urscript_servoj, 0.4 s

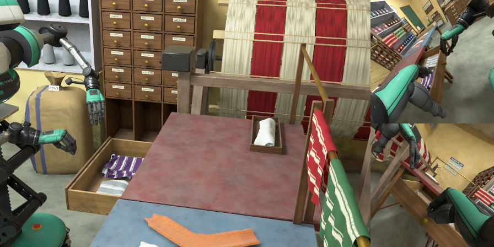R joints 18 46 -70 133 -46 -54 76, 372 -6 786, 54 23 -81, 74 32 59, 0, tips 14 43 124, 21 52 126, 4 50 125, -13 51 121, -28 53 109. L joints 22 94 -39 130 118 -25 -53, 377 200 835, 10 -21 -97, -45 86 -23, 96, tips 15 12 123, 21 -106 124, 4 -106 125, -13 -106 122, -28 -103 103. Torso joints 211. Base. Camera 1038 -1337 1513, -15 91 -39, 98 17 3
servoj([0.3071, 0.8063, -1.2134, 2.3127, -0.8028, -0.9363, 1.3333]) # right
rq_move(255) # right
set_thumb([0.014, 0.043, 0.124]) # right
set_index([0.021, 0.052, 0.126]) # right
set_middle([0.004, 0.050, 0.125]) # right
set_ring([-0.013, 0.051, 0.121]) # right
set_little([-0.028, 0.053, 0.109]) # right
servoj([0.3806, 1.6394, -0.6776, 2.2679, 2.0543, -0.4387, -0.9280]) # left
rq_move(0) # left
set_thumb([0.015, 0.012, 0.123]) # left
set_index([0.021, -0.106, 0.124]) # left
set_middle([0.004, -0.106, 0.125]) # left
set_ring([-0.013, -0.106, 0.122]) # left
set_little([-0.028, -0.103, 0.103]) # left
set_torso([0.211])
set_base([0.000, 0.000, 0.0000])

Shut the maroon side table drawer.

servoj([0.2480, 0.7178, -1.2131, 2.1646, -0.9134, -0.9589, 1.4186]) # right
set_thumb([0.015, 0.046, 0.123]) # right
set_index([0.021, 0.049, 0.125]) # right
set_middle([0.004, 0.049, 0.124]) # right
set_thumb([0.015, 0.013, 0.123]) # left
set_ring([-0.013, -0.107, 0.122]) # left
set_little([-0.028, -0.105, 0.102]) # left
